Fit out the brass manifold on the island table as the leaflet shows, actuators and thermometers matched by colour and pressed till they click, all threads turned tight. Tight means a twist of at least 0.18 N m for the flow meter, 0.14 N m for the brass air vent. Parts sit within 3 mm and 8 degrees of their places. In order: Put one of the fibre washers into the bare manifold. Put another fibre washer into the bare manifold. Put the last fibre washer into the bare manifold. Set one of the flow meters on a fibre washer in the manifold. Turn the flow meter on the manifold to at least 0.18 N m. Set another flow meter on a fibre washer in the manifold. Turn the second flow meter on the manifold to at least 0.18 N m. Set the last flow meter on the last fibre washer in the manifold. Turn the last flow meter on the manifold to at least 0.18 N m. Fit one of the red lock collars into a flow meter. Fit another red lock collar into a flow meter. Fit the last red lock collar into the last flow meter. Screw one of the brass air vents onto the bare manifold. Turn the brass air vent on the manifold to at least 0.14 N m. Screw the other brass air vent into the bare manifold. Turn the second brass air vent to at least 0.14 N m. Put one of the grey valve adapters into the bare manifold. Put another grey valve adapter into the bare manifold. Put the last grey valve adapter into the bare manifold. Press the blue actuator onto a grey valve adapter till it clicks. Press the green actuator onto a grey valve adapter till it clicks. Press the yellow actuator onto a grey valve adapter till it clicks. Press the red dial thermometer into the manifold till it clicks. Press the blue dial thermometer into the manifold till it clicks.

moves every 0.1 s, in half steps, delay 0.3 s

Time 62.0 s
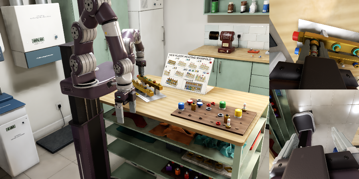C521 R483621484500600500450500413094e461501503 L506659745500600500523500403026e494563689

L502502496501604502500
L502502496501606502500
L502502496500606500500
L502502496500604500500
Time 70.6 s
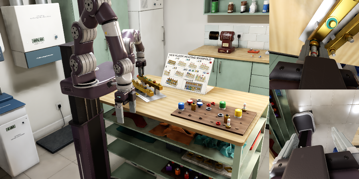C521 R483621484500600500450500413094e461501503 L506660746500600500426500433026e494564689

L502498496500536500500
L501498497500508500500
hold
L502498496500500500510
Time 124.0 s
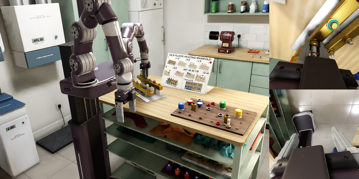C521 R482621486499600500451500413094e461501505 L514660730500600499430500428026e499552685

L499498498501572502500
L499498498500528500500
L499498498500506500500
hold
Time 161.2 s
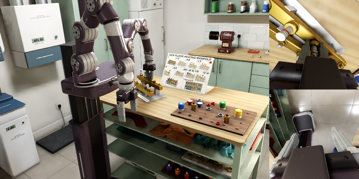C521 R484621487499600500451500413094e462501506 L522660714500600499575500434026e507544680

L501498502503610501500
L501498502503610501500
L501498502500610500500
L500498500500610500500
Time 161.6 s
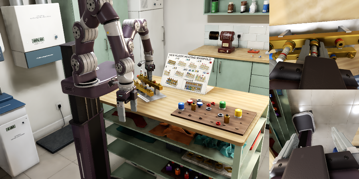C521 R484621487499600500451500413094e462501506 L522660715500600499503499400026e507544680

L500498500503610501500
L500498500503610501500
L500498500500610500500
L500498500500610500500
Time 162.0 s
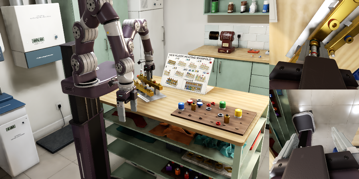C521 R484621488499600500451500413094e462501506 L522660715500600500422500438026e507544680

L500498500500604500500
L499498498500568500500
hold
L499498498502504499500
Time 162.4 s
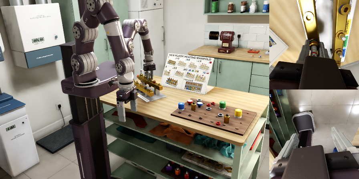C521 R484621487499600500451500413094e462501506 L522660715500600499401500510026e507544680

hold
hold
L499498498500500500500
hold
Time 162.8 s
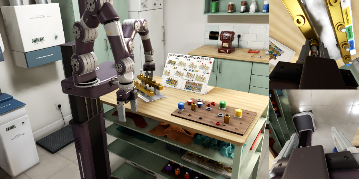C521 R484621488499600500451500413094e462501506 L522660715500600500401500515026e507544680

L499498498500500500510
L499498498500500500508
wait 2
L499496498500480500500
L499496498500436500500
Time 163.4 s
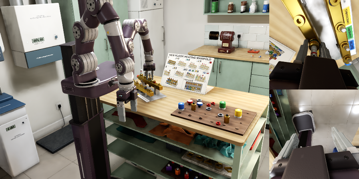C521 R484621488499600500451500413094e462501506 L522660715500600500401500515034e507544680

L499498498500402500500
L499498498500392500500
L499498498500392500500
L497498499500390500500
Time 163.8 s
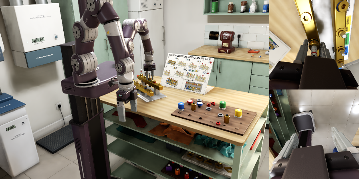C521 R484621487499600500451500413094e462501506 L522660715500600500407500464034e507544680

L497498499502390499500
L499498498502392499500
L499498498499392498500
L499498498499390498500
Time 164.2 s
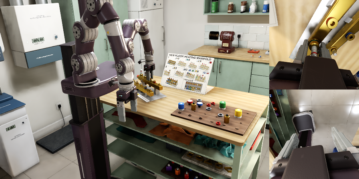C521 R484621488499600500451500413094e462501506 L522660715500600500454500411034e507544680

L499498498500390500500
L499498498500390500500
L499498498499392498500
L499498498501392497500
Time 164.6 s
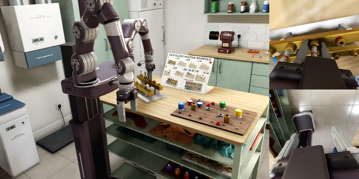C521 R484621488499600500451500413094e462501506 L522660715500600500534500406034e507544680

L499498498500390500500
L499498498500390500500
L499498498499392498500
L499498498501392497500
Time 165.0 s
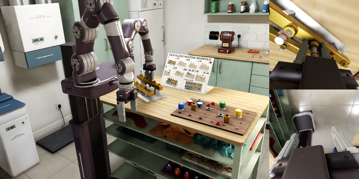C521 R484621488499600500451500413094e462501506 L522660715500600500592500461034e507544680

L499498498502390499500
L499498498500390500500
L499498498499392498500
L497498499499392498500
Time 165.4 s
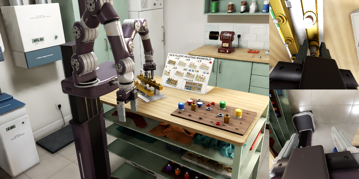C521 R484621488499600500451500413094e462501506 L522660715500600500591500541034e507544680

L497498499500390500500
L499498498502390499500
L501498497502392499500
L499498498500392500500
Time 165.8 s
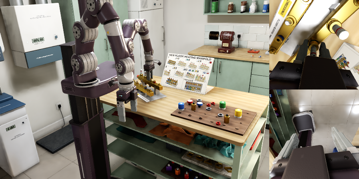C521 R484621488499600500451500413094e462501506 L522660715500600499532501595034e507544680

L499498498500390500500
L499498498502390499500
L499498498502412499500
L499498498499456498500
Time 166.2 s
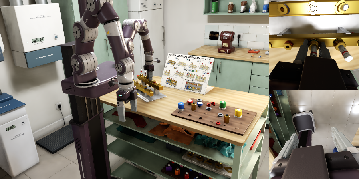C521 R484621487499600500451500413094e462501506 L522660715499600500453500588034e507544680

L499498498500488500500
hold
L499498498500500500466
hold
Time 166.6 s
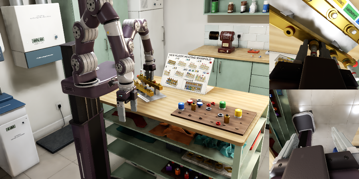C521 R484621488499600500451500413094e462501506 L522660715500600500422500562034e507544680

hold
hold
L497498499500522500500
L497498499500564500500
